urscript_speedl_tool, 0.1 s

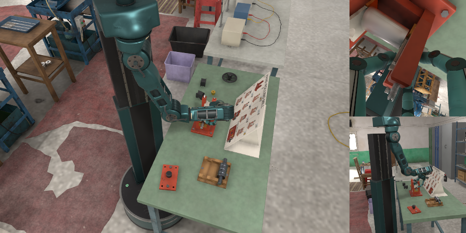R 141 1103 965, -48 83 28, -38 10 -92, 42, tips 0 -32 152, 25 14 151, -25 14 151. Base. Camera 1233, -2 75 66, 100 2 0

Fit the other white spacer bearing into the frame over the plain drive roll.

speedl(in_tool([0.020, 0.002, 0.032, 0.00, 0.00, 0.00]), a=5)
rq_move(207)
set_thumb([0.000, 0.000, 0.000])
set_index([0.000, 0.000, 0.000])
set_middle([0.000, 0.000, 0.000])
set_base([0.000, 0.000, 0.00])
